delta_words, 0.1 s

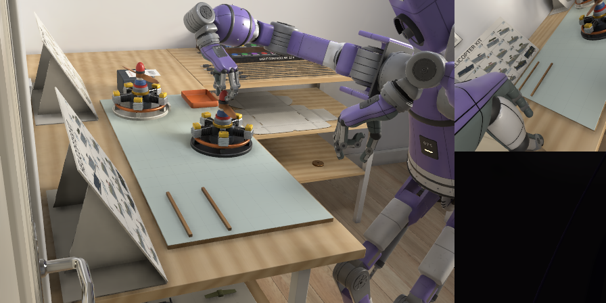R 21 506 1457, 1 100 0, 66 0 -75, 30, tips 15 24 124, 24 69 125, 6 69 125, -10 40 66. L 283 461 997, 0 100 0, 98 0 -20, 18, tips 15 -25 125, 15 -70 126, 6 -44 74, -10 -40 66. Base. Camera 675, 2 43 90, 100 -6 0

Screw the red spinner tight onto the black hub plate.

R away 1 ccw 10t500500500i500500500m500499500r500500500 L right 0 close 1t500500500i500501500m500501499r500500499 B500500500
